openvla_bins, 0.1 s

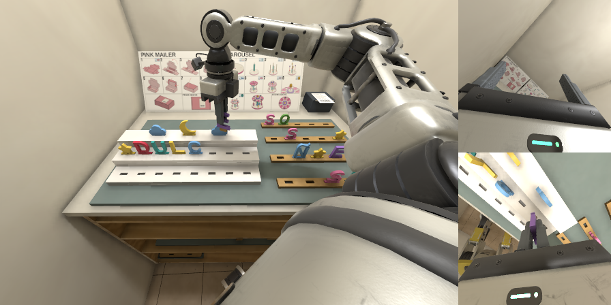R -22 -102 457, 0 72 70, 47 -61 63, 9. L -323 -372 -87, -9 -58 81, 81 -51 -28, 110. Base. Head -38 44. Camera 435, 0 -72 -69

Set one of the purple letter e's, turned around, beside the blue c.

119 138 131 128 108 108 0 128 128 128 128 128 128 255 128 128 128 128 128
